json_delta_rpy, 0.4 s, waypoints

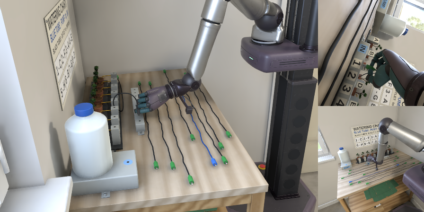R 653 205 923, 84 -42 -35, 47 88 5, 2, tips 18 34 106, 19 57 108, 6 45 63, -10 43 55, -22 42 50. Base. Camera 682 1354 1493, -9 -89 -44, -99 13 -5

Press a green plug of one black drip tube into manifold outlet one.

{"arm": {"position": {"x": -1.2, "y": -0.2, "z": -8.0}, "grip": 0.00, "thumb": {"thumb_x": 0.7, "thumb_y": 6.1, "thumb_z": -3.0}, "index": {"index_x": 0.8, "index_y": -7.7, "index_z": -4.0}, "middle": {"middle_x": 0.0, "middle_y": 0.0, "middle_z": 0.1}, "ring": {"ring_x": 0.2, "ring_y": -0.5, "ring_z": 0.2}, "little": {"little_x": 0.5, "little_y": 0.0, "little_z": 0.3}}, "base": {"forward": -0.1, "left": 0.1, "turn_left": 0.0}}
